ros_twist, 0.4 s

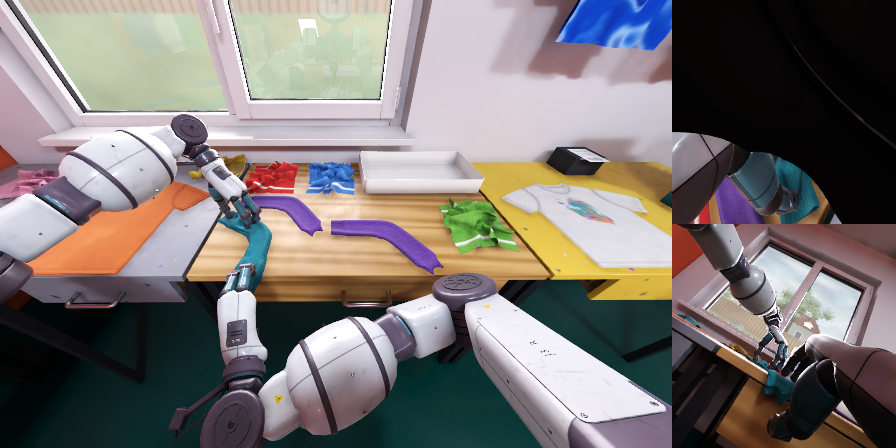R 547 207 750, 79 16 -59, 58 10 81, 70, tips 21 13 154, 30 103 155, 6 103 154. L 783 296 782, 0 0 -100, 46 89 0, 60, tips 21 -18 153, 30 -98 154, 6 -98 154. Base. Head 0 42. Camera 265 0 1222, 74 0 -67, 0 -100 0

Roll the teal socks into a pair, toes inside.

right_twist: {linear: {x: 0.067, y: 0.023, z: -0.005}, angular: {x: 0.00, y: -0.01, z: -0.15}}
right_gripper: {position: 0.070}
right_thumb: {thumb_x: 0.000, thumb_y: 0.000, thumb_z: 0.000}
right_index: {index_x: 0.000, index_y: 0.000, index_z: 0.000}
right_middle: {middle_x: 0.000, middle_y: 0.000, middle_z: 0.000}
left_twist: {linear: {x: 0.000, y: 0.000, z: 0.000}, angular: {x: 0.00, y: 0.00, z: 0.00}}
left_gripper: {position: 0.061}
left_thumb: {thumb_x: 0.000, thumb_y: 0.000, thumb_z: 0.000}
left_index: {index_x: 0.000, index_y: 0.000, index_z: 0.000}
left_middle: {middle_x: 0.000, middle_y: 0.000, middle_z: 0.000}
cmd_vel: {linear: {x: 0.000, y: 0.000}, angular: {z: 0.000}}
head: {pan: 0.00, tilt: 0.00}
